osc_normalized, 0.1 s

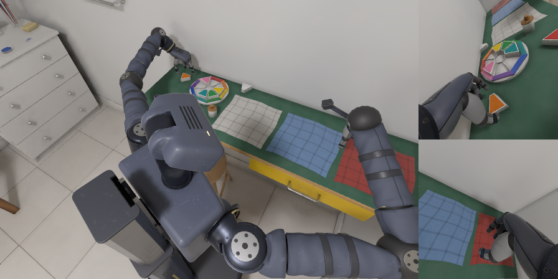R 576 -221 997, 0 0 -100, 100 0 0, 25, tips 15 19 125, 15 75 126, 7 44 74, -10 40 66, -21 39 60. L 511 601 877, 2 -2 -100, -63 78 -3, 40, tips 15 -9 125, 15 -84 125, 6 -44 74, -10 -40 66, -22 -39 60. Base. Camera -58 -277 1643, 37 47 -80, 74 -67 -5

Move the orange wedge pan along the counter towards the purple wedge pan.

[0.000, 0.000, 0.000, 0.000, 0.000, 0.000, 0.47, 0.000, 0.000, 0.000, 0.000, 0.000, 0.000, 0.000, 0.000, 0.000, 0.000, 0.000, 0.000, 0.000, 0.000, 0.000, 0.003, 0.000, -0.013, 0.000, 0.000, 0.000, 0.17, 0.000, 0.000, 0.000, 0.000, 0.000, 0.000, 0.000, 0.000, 0.000, 0.000, 0.000, 0.000, 0.000, 0.000, 0.000, 0.000, 0.000, 0.000]
